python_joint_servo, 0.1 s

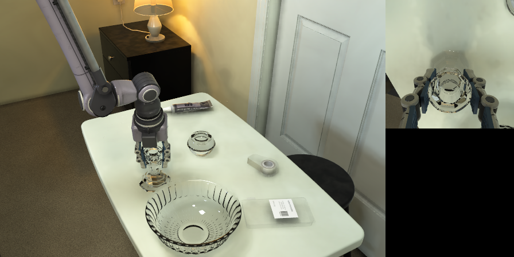R joints 3 50 164 12 84 113, 440 28 734, 11 20 -97, 90 -44 1, 42. Camera 165 -710 1344, 39 74 -55, 89 -46 0
arm.servo_j([0.047, 0.867, 2.870, 0.210, 1.474, 1.965])
arm.gripper.move(0.042)

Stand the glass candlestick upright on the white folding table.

arm.servo_j([0.045, 0.871, 2.871, 0.210, 1.474, 1.968])
arm.gripper.move(0.082)
